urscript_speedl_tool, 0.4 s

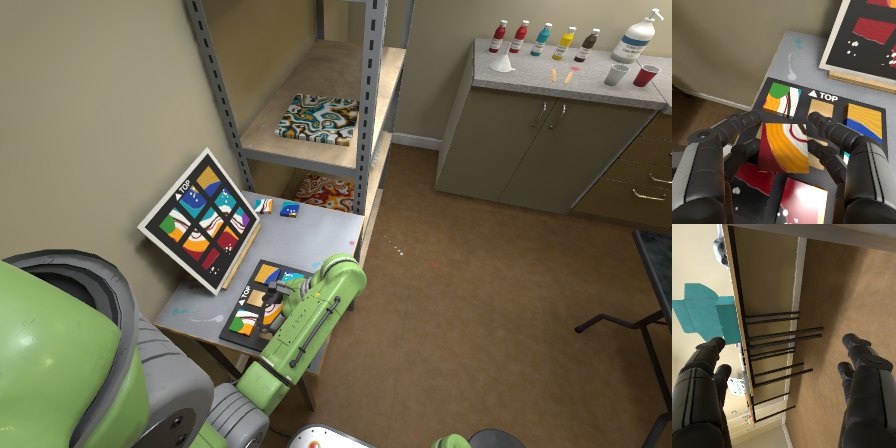R 229 915 -209, -7 36 -93, 2 93 36, 126, tips 18 -74 147, 18 74 147, -18 74 147, -18 -74 147. L -160 724 305, -69 72 1, 1 -1 100, 52, tips 18 34 147, 18 -34 147, -18 -34 147, -18 34 146. Base. Head 20 51. Camera 1655, 0 78 63, 100 0 0

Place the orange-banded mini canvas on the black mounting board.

speedl(in_tool([0.001, 0.000, 0.001, 0.00, 0.00, 0.00]), a=5) # right
rq_move(0) # right
set_thumb([0.000, 0.000, 0.000]) # right
set_index([0.000, 0.000, 0.000]) # right
set_middle([0.000, 0.000, 0.000]) # right
set_ring([0.000, 0.000, 0.000]) # right
speedl(in_tool([-0.001, -0.050, 0.036, -0.46, 0.26, 0.42]), a=5) # left
rq_move(150) # left
set_thumb([0.000, 0.000, 0.000]) # left
set_index([0.000, 0.000, 0.000]) # left
set_middle([0.000, 0.000, 0.000]) # left
set_ring([0.000, 0.000, 0.000]) # left
set_base([0.000, 0.000, 0.000])
set_head([0.00, 0.00])
